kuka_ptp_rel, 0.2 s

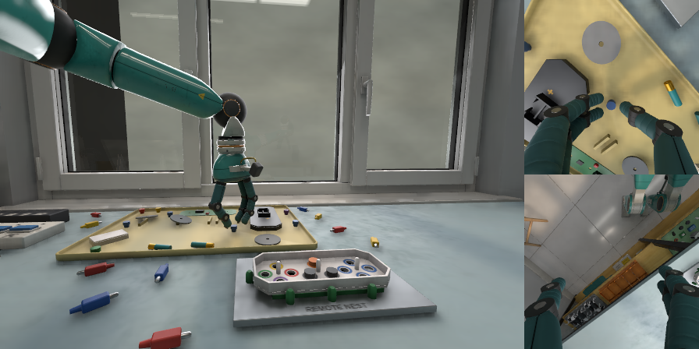R joints 137 102 -72 133 123 -100 -25, 347 -270 237, 0 0 -100, 0 100 0, 126, tips 0 -75 146, 12 74 147, -12 74 147. L joints 118 93 -97 108 -85 69 -151, 507 361 37, 6 1 -100, -98 18 -6, 22, tips 0 20 145, 12 -19 146, -12 -19 147. Torso joints 317. Base. Head 34 6. Camera 163 52 182, 82 56 -10, 56 -83 0

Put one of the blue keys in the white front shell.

L: PTP_REL {A1 -0.98, A2 -0.22, A3 -0.23, A4 0.12, A5 -0.69, A6 -1.08, A7 0.31}
L: GRIP(22.0)
